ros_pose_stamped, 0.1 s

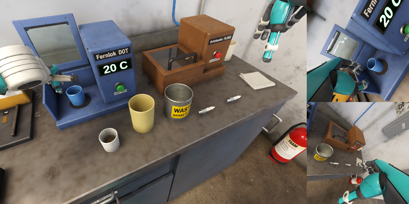R 371 -55 1248, 0 0 -100, 100 0 0, 63, tips 10 -8 81, 14 69 82, 3 70 83, -8 70 80, -19 69 68. L 333 371 1081, 13 15 -98, -80 -57 -20, 17, tips 9 -17 82, 16 -45 83, 4 -44 83, -6 -27 44, -14 -26 39. Camera 105 28 1353, 66 23 -71, 32 -95 0
right_pose: {position: {x: 0.3712, y: -0.0550, z: 1.2484}, orientation: {x: -0.707, y: -0.707, z: 0.002, w: 0.000}}
right_gripper: {position: 0.0634}
right_thumb: {thumb_x: 0.0098, thumb_y: -0.0076, thumb_z: 0.0813}
right_index: {index_x: 0.0139, index_y: 0.0694, index_z: 0.0821}
right_middle: {middle_x: 0.0026, middle_y: 0.0698, middle_z: 0.0827}
right_ring: {ring_x: -0.0083, ring_y: 0.0701, ring_z: 0.0803}
right_little: {little_x: -0.0186, little_y: 0.0686, little_z: 0.0676}
left_pose: {position: {x: 0.3325, y: 0.3715, z: 1.0812}, orientation: {x: -0.887, y: 0.451, z: -0.024, w: 0.099}}
left_gripper: {position: 0.0173}
left_thumb: {thumb_x: 0.0095, thumb_y: -0.0172, thumb_z: 0.0816}
left_index: {index_x: 0.0157, index_y: -0.0446, index_z: 0.0827}
left_middle: {middle_x: 0.0042, middle_y: -0.0442, middle_z: 0.0826}
left_ring: {ring_x: -0.0062, ring_y: -0.0269, ring_z: 0.0435}
left_little: {little_x: -0.0144, little_y: -0.0261, little_z: 0.0393}

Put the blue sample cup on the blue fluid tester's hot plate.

finished: true
